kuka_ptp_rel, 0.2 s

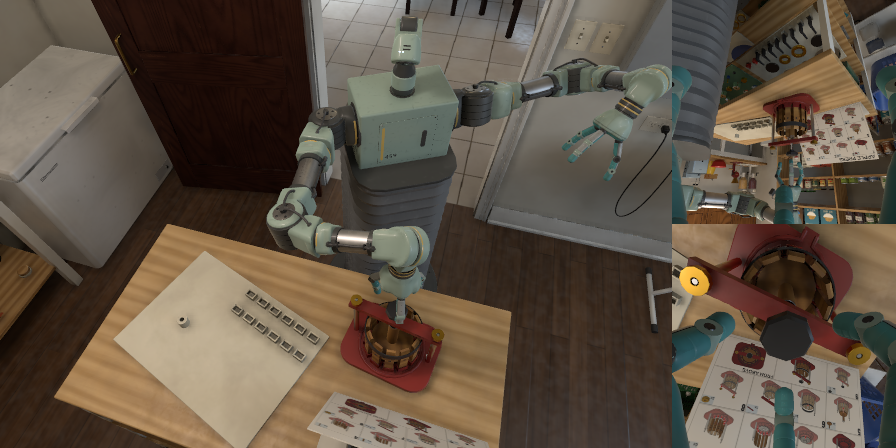R joints 95 28 -78 88 -134 132 144, 535 -137 300, 0 0 -100, 65 76 0, 84, tips 0 -50 147, 43 25 146, -43 25 147. L joints 110 107 -78 109 -99 129 22, 257 468 362, 22 -54 -82, 65 71 -29, 142, tips 0 82 147, 71 -41 147, -71 -41 147. Torso joints 493. Base. Camera 978 -332 1279, -58 8 -81, 19 98 -4

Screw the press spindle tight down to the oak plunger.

R: PTP_REL {A1 -0.09, A2 3.70, A3 2.68, A4 10.53, A5 1.32, A6 2.81, A7 5.54}
R: GRIP(84.6)
L: PTP_REL {A1 0.03, A2 -0.02, A3 0.02, A4 0.08, A5 0.02, A6 -0.01, A7 0.11}
